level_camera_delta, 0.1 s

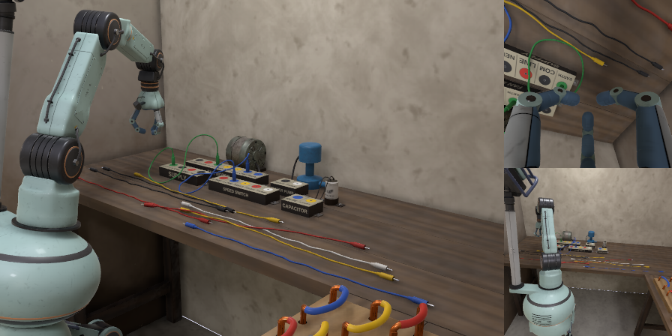R -350 411 1953, -5 100 6, -67 -8 73, 28, tips 0 -22 133, 19 11 133, -19 11 133. Base. Camera 560, 0 26 96, 100 1 0

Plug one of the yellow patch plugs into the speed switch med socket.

R477529501503462499501t500500501i500500500m500500500 B500500500
